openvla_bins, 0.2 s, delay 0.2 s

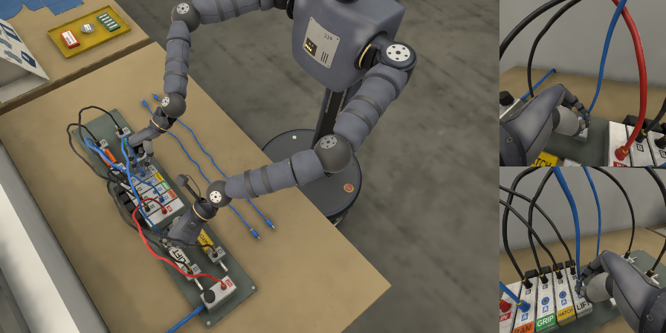R -340 2 1250, -5 93 36, -100 -2 -8, 1, tips 15 35 124, 16 58 126, 7 45 63, -10 43 56, -22 42 51. L -242 198 1142, -60 28 75, 34 -76 55, 1, tips 15 -36 124, 16 -58 126, 6 -45 62, -10 -43 56, -22 -42 50. Base. Camera 1155, 2 -53 -85

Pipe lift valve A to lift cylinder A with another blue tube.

128 128 129 128 128 128 0 128 128 128 128 128 128 128 128 128 128 128 128 128 128 128 129 128 128 128 128 128 0 128 124 126 129 133 125 128 128 128 128 128 128 128 128 128 128 128 128
